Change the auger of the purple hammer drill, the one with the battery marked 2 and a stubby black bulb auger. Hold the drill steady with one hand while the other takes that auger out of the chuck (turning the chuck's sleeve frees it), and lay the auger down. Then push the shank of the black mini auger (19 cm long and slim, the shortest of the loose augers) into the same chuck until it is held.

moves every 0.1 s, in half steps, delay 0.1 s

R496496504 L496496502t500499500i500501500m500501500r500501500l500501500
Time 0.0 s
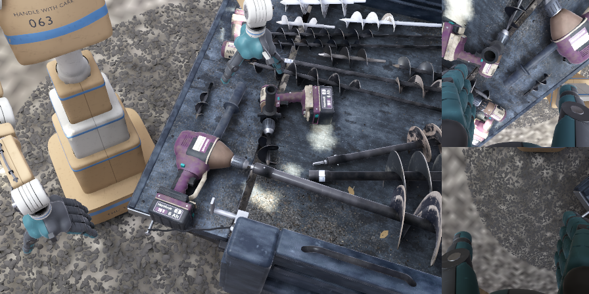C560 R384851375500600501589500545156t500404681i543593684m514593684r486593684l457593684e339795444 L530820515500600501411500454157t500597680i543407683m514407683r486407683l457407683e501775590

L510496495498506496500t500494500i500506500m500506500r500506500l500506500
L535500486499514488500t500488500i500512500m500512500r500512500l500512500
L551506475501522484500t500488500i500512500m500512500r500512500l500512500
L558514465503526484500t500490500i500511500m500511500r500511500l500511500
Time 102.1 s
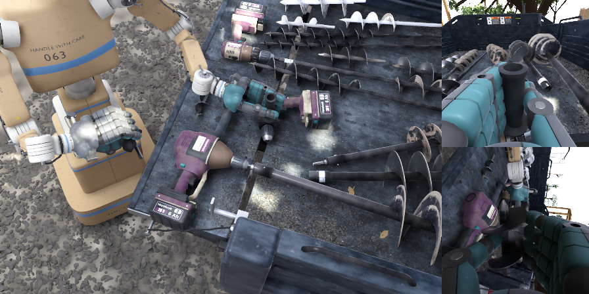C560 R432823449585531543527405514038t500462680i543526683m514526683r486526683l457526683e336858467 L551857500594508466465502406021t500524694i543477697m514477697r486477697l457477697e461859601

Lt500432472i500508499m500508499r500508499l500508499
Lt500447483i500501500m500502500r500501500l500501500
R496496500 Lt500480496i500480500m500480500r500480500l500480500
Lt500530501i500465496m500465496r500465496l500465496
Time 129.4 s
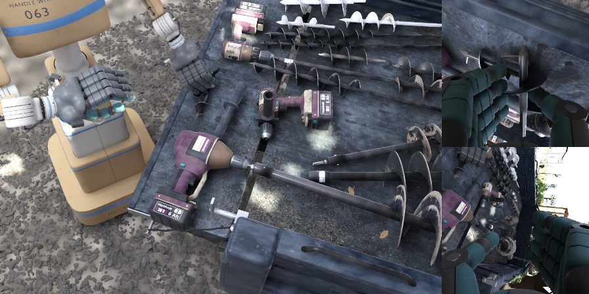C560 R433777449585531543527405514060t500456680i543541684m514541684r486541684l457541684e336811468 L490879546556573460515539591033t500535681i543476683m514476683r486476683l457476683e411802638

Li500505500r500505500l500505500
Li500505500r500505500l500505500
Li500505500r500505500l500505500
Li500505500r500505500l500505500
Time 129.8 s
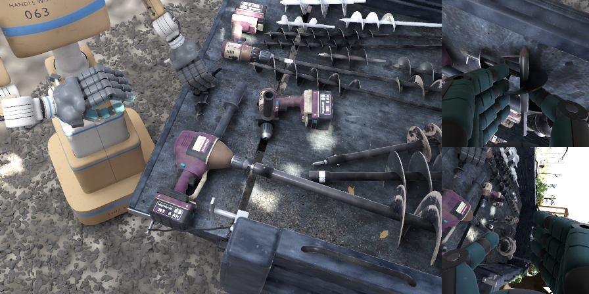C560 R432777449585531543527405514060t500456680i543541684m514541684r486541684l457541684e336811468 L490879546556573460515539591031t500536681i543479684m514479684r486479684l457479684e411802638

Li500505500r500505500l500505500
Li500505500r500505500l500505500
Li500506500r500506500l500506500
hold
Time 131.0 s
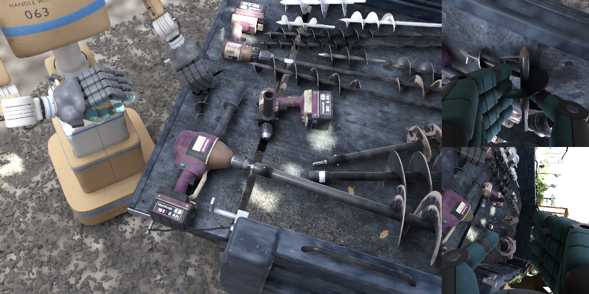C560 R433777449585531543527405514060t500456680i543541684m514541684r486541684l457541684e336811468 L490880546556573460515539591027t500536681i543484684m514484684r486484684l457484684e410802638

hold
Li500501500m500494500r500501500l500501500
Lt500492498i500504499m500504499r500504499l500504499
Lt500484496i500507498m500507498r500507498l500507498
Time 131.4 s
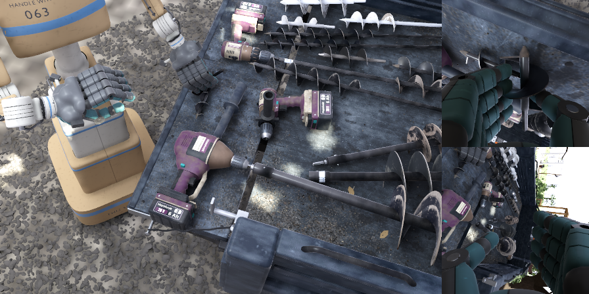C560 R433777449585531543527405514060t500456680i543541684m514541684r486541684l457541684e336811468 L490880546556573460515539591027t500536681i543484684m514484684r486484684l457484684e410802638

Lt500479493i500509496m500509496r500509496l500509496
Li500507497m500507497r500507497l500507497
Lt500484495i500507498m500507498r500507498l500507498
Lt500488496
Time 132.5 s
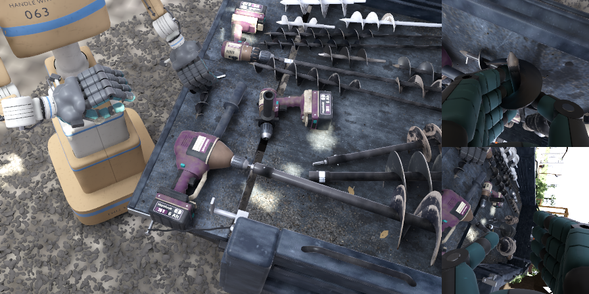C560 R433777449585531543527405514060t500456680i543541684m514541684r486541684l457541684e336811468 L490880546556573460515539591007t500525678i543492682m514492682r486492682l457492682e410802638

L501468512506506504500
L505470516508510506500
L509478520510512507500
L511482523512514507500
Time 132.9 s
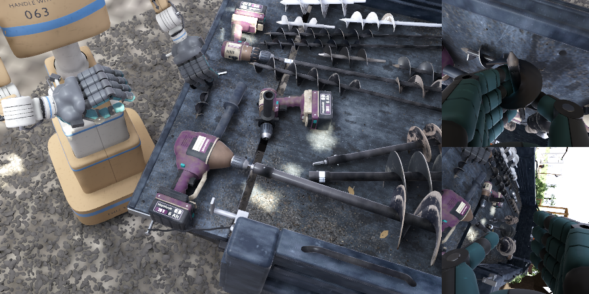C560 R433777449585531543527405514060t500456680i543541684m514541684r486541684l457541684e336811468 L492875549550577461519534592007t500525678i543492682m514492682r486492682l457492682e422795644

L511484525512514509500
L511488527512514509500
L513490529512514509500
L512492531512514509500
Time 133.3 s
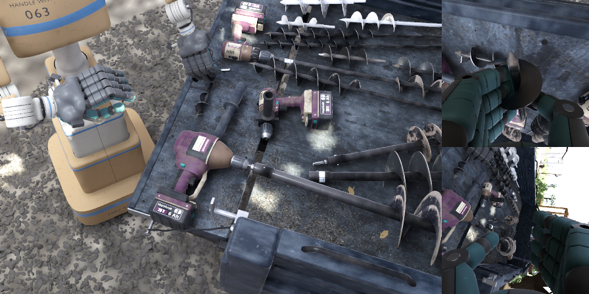C560 R433777449585531543527405514060t500456680i543541684m514541684r486541684l457541684e336811468 L495873555541583463527528592007t500525678i543492682m514492682r486492682l457492682e439783649

L514496533514514507500
L514498533514514507500
L512500531512514509500
L512502531512514509500
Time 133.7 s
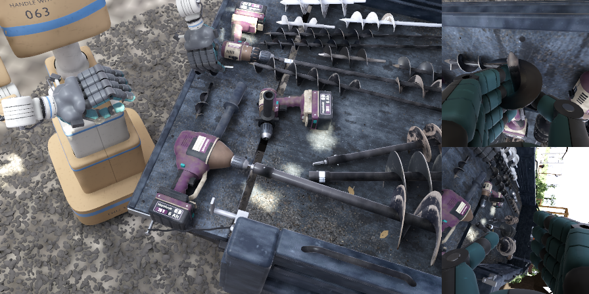C560 R433777449585531543527405514060t500456680i543541684m514541684r486541684l457541684e336811467 L498873562532589467535521591007t500525678i543492682m514492682r486492682l457492682e453771650

L512504531512514509500
L513506529512514509500
L513508527512514509500
L511510523512514509500
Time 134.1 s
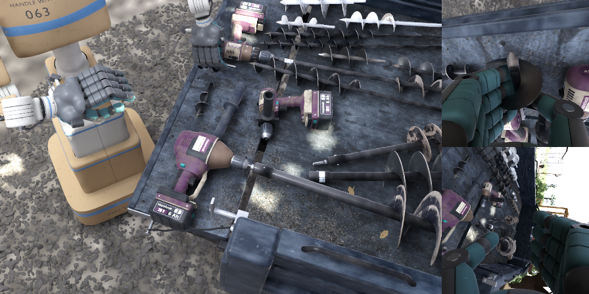C560 R433777449585531543527405514060t500456680i543541684m514541684r486541684l457541684e336811467 L501876568523593472544516588007t500525678i543492682m514492682r486492682l457492682e461765648

L507514520512512507500
L507522518508508504500
L505528516
L501522510
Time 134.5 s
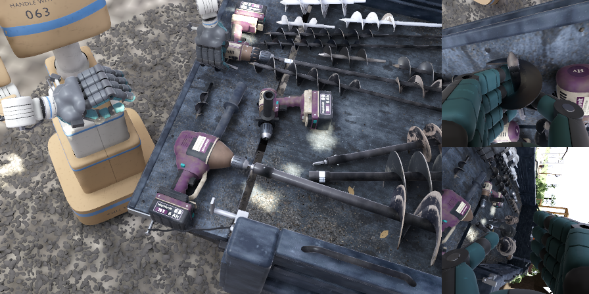C560 R433777449585531543528405514060t500456680i543541684m514541684r486541684l457541684e336811467 L503881572517596476549513586007t500525678i543492682m514492682r486492682l457492682e462767647

L498510502
L496502500
L496500502
hold
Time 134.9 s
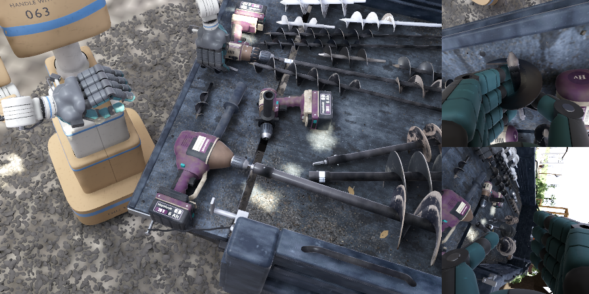C560 R432777449585531543527405514060t500456680i543541684m514541684r486541684l457541684e336811467 L503884572517596476549513586007t500525678i543492682m514492682r486492682l457492682e458772646

hold
hold
L498498500t500494498i500503499m500503499r500503499l500503499
Lt500499500i500499500m500499500r500499500l500499500
L498498500t500501500
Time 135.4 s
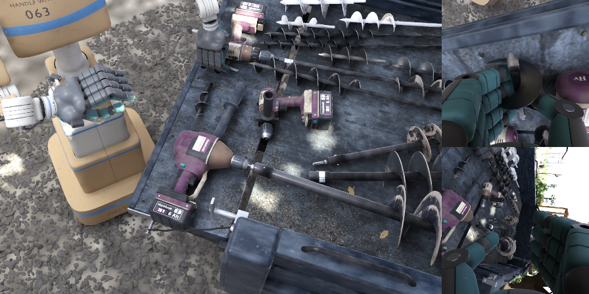C560 R433777449585531543527405514060t500456680i543541684m514541684r486541684l457541684e336811467 L504885572517596476549513586008t500525678i543492682m514492682r486492682l457492682e458773646

Lt500501500i500498500m500498500r500498500l500498500
Lt500502500i500498500m500498500r500498500l500498500
Lt500503500i500497500m500497500r500497500l500497500
Lt500512501i500487500m500487500r500487500l500487500
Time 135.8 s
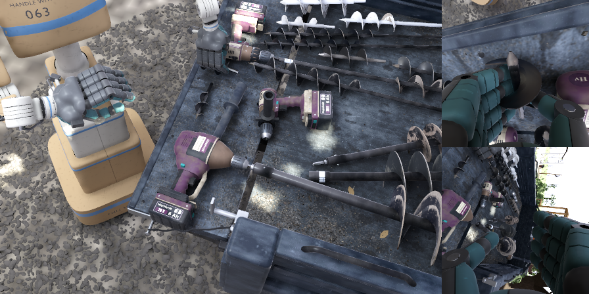C560 R433777449585531543527405514060t500456680i543541684m514541684r486541684l457541684e336811467 L504885572517596476549513586013t500527678i543488682m514488682r486488682l457488682e458773646

L496494500t500519501i500476500m500476500r500476500l500481500
Lt500522502i500467500m500467500r500467500l500475501
L496496498t500520501i500480501m500476500r500472499l500482501
L496496498t500513501i500487501r500481500l500487501
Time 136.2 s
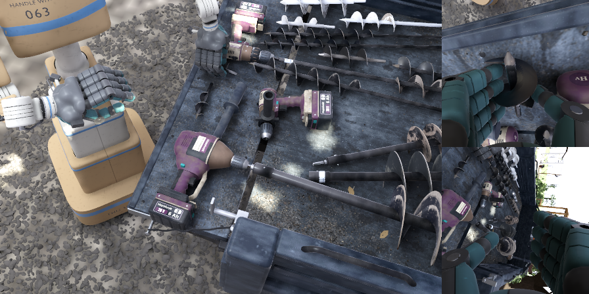C560 R432777449585531543527405514060t500456680i543541684m514541684r486541684l457541684e336811467 L503885572517596476549513586061t500546680i543460683m514460683r486460683l457460683e458773646

L494496498t500506500m500495500r500494500
L494498498m500498501r500498501
L494498498t500501500
L496496498
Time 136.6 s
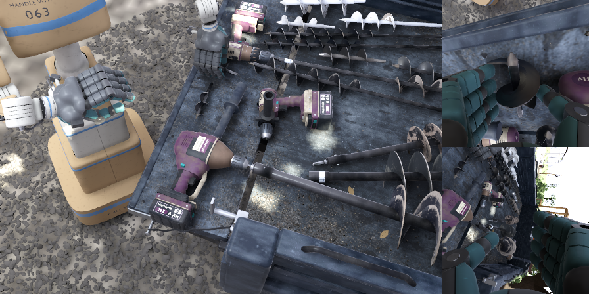C560 R433777449585531543527405514060t500456680i543541684m514541684r486541684l457541684e336811467 L503885571517596476549512586071t500552680i543455684m514455684r486455684l457455684e457774646

L496496498t500499500
Lt500497500
hold
Lt500497500
hold
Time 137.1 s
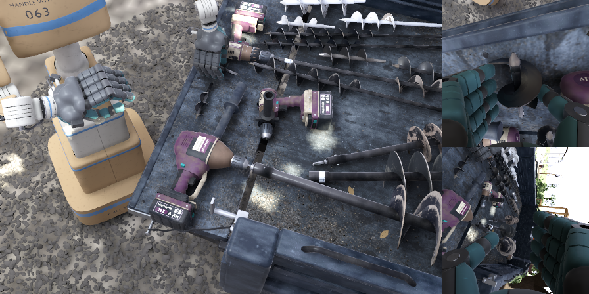C560 R433777449585531543527405514060t500456680i543541684m514541684r486541684l457541684e336811467 L503885571517596476549513586069t500550680i543455684m514455684r486455684l457455684e457774646

L498492500
L494468498
L492442496
L490432493500502500500
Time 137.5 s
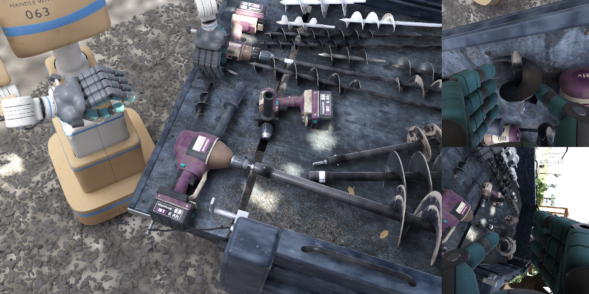C560 R433777449585531543527405514060t500456680i543541684m514541684r486541684l457541684e336811467 L502881570517596476549513586068t500549680i543455684m514455684r486455684l457455684e459771646

L490436491502506500500
L491446489502518498500
L493456488504530498500
L493464486504536498500
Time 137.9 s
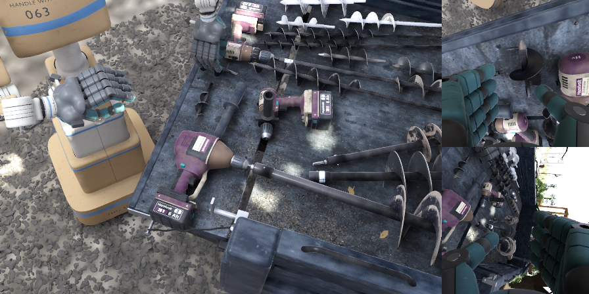C560 R433777449585531543527405514060t500456680i543541684m514541684r486541684l457541684e336811467 L500868568515596476559510580068t500549680i543455684m514455684r486455684l457455684e474748643

L491470483504536498500
L491474482506536498500
L491476478506536498500
L491482476504536498500
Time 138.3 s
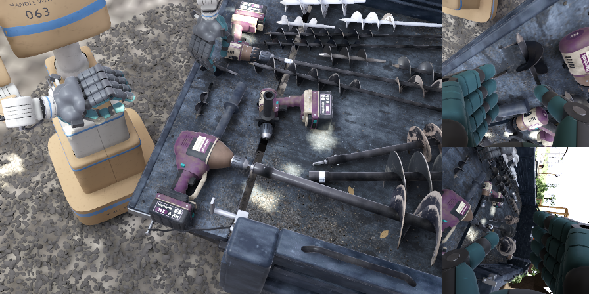C560 R433777449585531543527405514060t500456680i543541684m514541684r486541684l457541684e336811467 L499863563509597477579507561068t500549680i543455684m514455684r486455684l457455684e481740636

L489488473504534498500
L490492469504534498500
L490496467504536496500
L490500467504536496500
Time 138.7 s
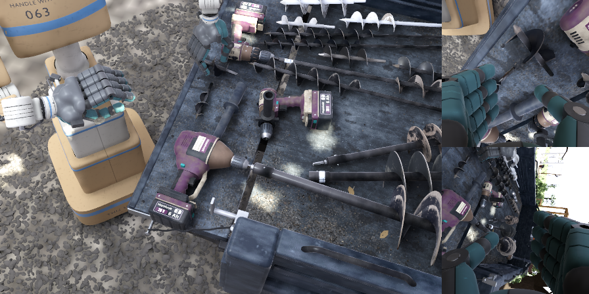C560 R432777449585531543528405514060t500456680i543541684m514541684r486541684l457541684e336811467 L497862556505597478593503537068t500549680i543455684m514455684r486455684l457455684e480748636

L488504465504534498500
L488510463504534498500
L486514461504536498500
L486518461504536498500
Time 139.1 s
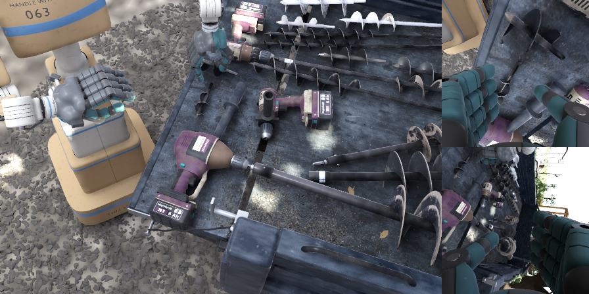C560 R433777449585531543528405514060t500456680i543541684m514541684r486541684l457541684e336811467 L496864549501598481599502515068t500549680i543455684m514455684r486455684l457455684e477762636

L486522463504534498500
L486526465504534498500
L488530467504534496500
L488532469504536496500
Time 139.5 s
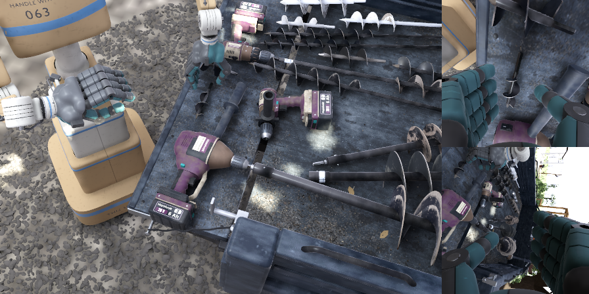C560 R433777449585531543528405514060t500456680i543541684m514541684r486541684l457541684e336811467 L493871540497599485599500484068t500549680i543455684m514455684r486455684l457455684e468789628

L487532475504532498500
L493518486502520498500
L496504496
L498496502500500500500
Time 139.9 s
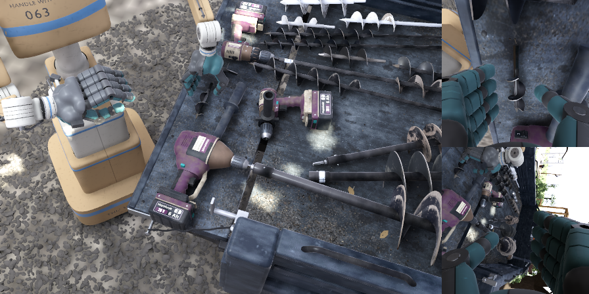C560 R433777449585531543528405514060t500456680i543541684m514541684r486541684l457541684e336811468 L491876537496599487595500468068t500549680i543455684m514455684r486455684l457455684e464799622

hold
L498496502
L498500500502500498500t500497500i500503500m500503500r500503500l500503500
L496520494508500496500t500495500i500505500m500505500r500505500l500505500
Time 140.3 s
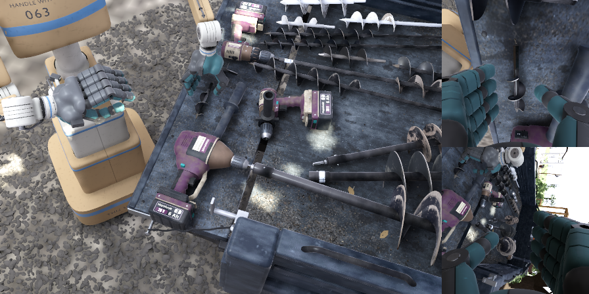C560 R433777449585531543527405514060t500456680i543541684m514541684r486541684l457541684e336811468 L491876537496599488595500469067t500548680i543455684m514455684r486455684l457455684e464799621

L495538488514498495500i500505500m500505500r500505500l500505500
L493540490510498497500t500495500i500505500m500505500r500505500l500505500
L494534496504500498500t500495500i500504500m500504500r500504500l500504500
L498528500t500497500i500502500m500502500r500502500l500502500
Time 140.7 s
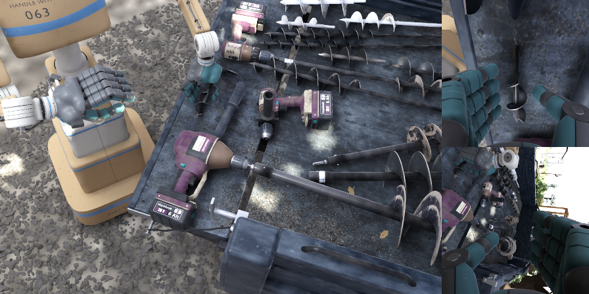C560 R432777449585531543528405514060t500456680i543541684m514541684r486541684l457541684e336811468 L491884535498600495595500469058t500544680i543460684m514460684r486460684l457460684e458808614

L498522500t500491499i500504499m500504499r500504499l500504499
L496516500t500498500i500502500m500502500r500502500l500502500
L498510500i500501500m500501500r500501500l500501500
L498504500i500499500m500499500r500499500l500499500
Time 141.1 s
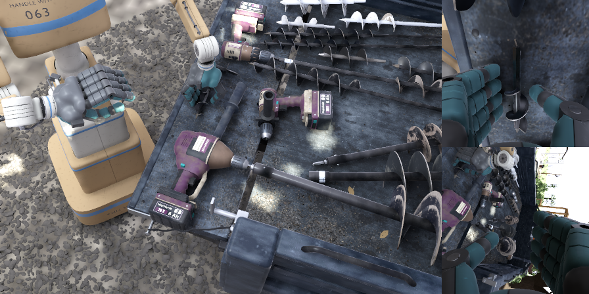C560 R433777449585531543527405514060t500456680i543541684m514541684r486541684l457541684e336811468 L491889535498600495595500469050t500539680i543463684m514463684r486463684l457463684e454811612

L498500500
hold
Li500499500
Lt500498500i500502500m500503500r500503500l500503500
Lt500495500i500505500m500505500r500505500l500505500
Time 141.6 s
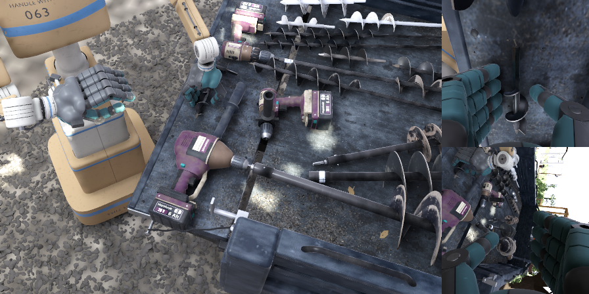C560 R433777449585531543527405514060t500456680i543541684m514541684r486541684l457541684e336811468 L491890535498600496595500469051t500540680i543463683m514463683r486463683l457463683e454812611

hold
Lt500495500i500505500m500505500r500505500l500505500
Lt500495500i500505500m500505500r500505500l500505500
Lt500495500i500505500m500505500r500505500l500505500
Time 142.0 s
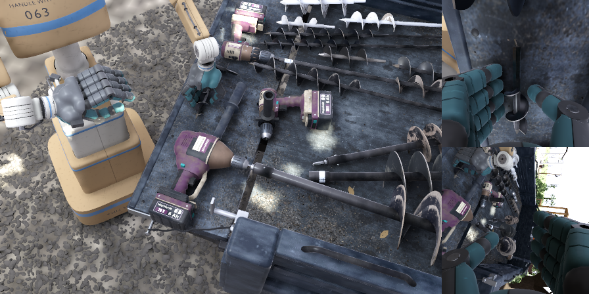C560 R432777449585531543527405514060t500456680i543541684m514541684r486541684l457541684e336811468 L491890535498600496595501469042t500536680i543468683m514468683r486468683l457468683e454812611

Lt500495500i500505500m500505500r500505500l500505500
Lt500496500i500505500m500505500r500505500l500505500
Lt500496500i500505500m500505500r500505500l500505500
Lt500496500i500505500m500505500r500505500l500505500
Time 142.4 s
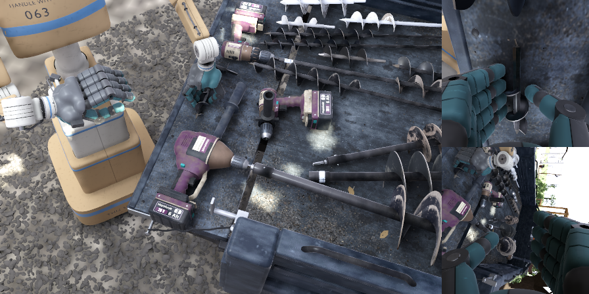C560 R432777449585531543527405514060t500456680i543541684m514541684r486541684l457541684e336811468 L491890535498600496595501469032t500531680i543473683m514473683r486473683l457473683e454812611

Lt500496500i500505500m500505500r500505500l500505500
Lt500496500i500505500m500505500r500505500l500505500
Lt500496500i500505500m500505500r500505500l500505500
Lt500496500i500505500m500505500r500505500l500505500
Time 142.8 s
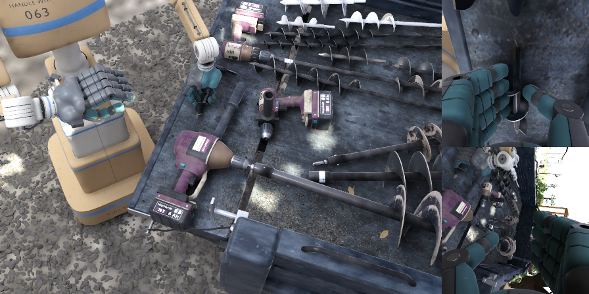C560 R432777449585531543527405514060t500456680i543541684m514541684r486541684l457541684e336811468 L491890535498600496595501469023t500527680i543478683m514478683r486478683l457478683e454812611

Lt500496500i500505500m500505500r500505500l500505500
Lt500496500i500505500m500505500r500505500l500505500
Lt500501500i500505500m500505500r500505500l500505500
Li500505500m500505500r500505500l500505500
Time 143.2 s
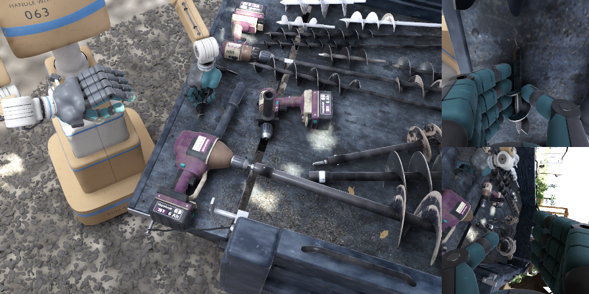C560 R432777449585531543527405514060t500456680i543541684m514541684r486541684l457541684e336811468 L491889535498600496595500470015t500524680i543484684m514484684r486484684l457484684e454812611

Li500505500m500505500r500505500l500505500
Li500506500m500506500r500506500l500506500
Li500506500m500506500r500506500l500506500
Li500501500m500501500r500501500l500501500
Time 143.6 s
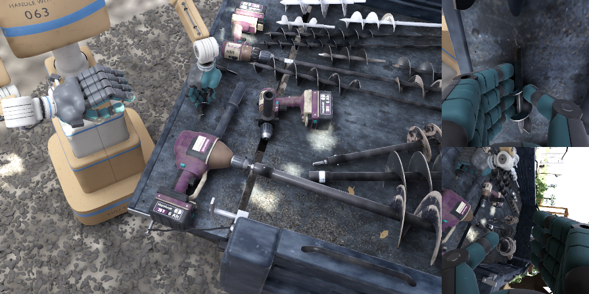C560 R432777449585531543527405514060t500456680i543541684m514541684r486541684l457541684e336811468 L491889535498600496595500470013t500527680i543488684m514488684r486488684l457488684e454812611

Lt500492497i500502498m500502498r500502498l500502498
Lt500484495i500505497m500505497r500505497l500505497
Lt500480492i500508496m500508496r500508496l500508496
Lt500482493
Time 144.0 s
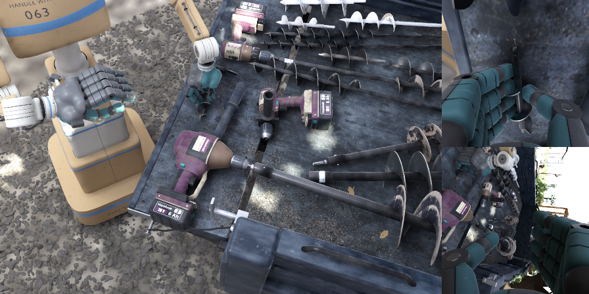C560 R433777449585531543527405514060t500456680i543541684m514541684r486541684l457541684e336811468 L491890535498600496595500469009t500524679i543489683m514489683r486489683l457489683e454812611

hold
Lt500484494
hold
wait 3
L498486502
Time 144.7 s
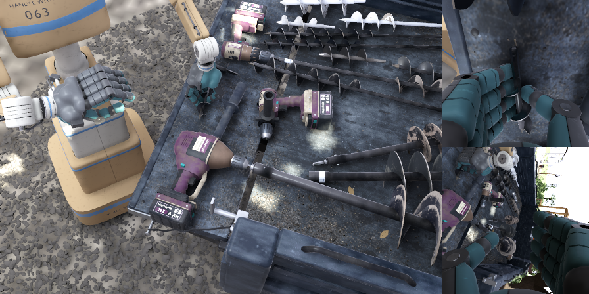C560 R432777449585531543527405514060t500456680i543541684m514541684r486541684l457541684e336811468 L491890535498600495595500469007t500522679i543490683m514490683r486490683l457490683e454812611

L498470500
L496452496498500502500t500486496i500506498m500506498r500506498l500506498
L496440494500498506500t500490497i500505498m500505498r500505498l500505498
L494442494500498506500t500488496
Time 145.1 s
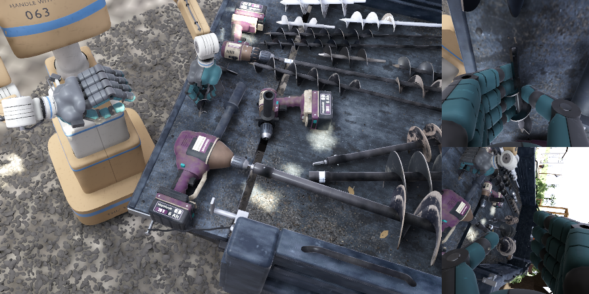C560 R433777449585531543527405514060t500456680i543541684m514541684r486541684l457541684e336811468 L491881534496600495595502470007t500522679i543490683m514490683r486490683l457490683e459808613

L496454494500498506500t500486495i500507497m500507497r500507497l500507497
L496474498t500484494
hold
hold
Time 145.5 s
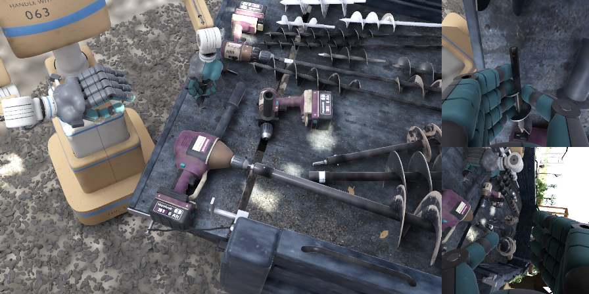C560 R433777449585531543527405514060t500456680i543541684m514541684r486541684l457541684e336811468 L490876533494600495596504471007t500522679i543490683m514490683r486490683l457490683e463805614

hold
R496496502539514520500 L495456490499494512500
R496496502576528538500 L491414476499490524500
R498498500590534545500 L490398465497490528500
R496498500592534547500 L486404463498488530500
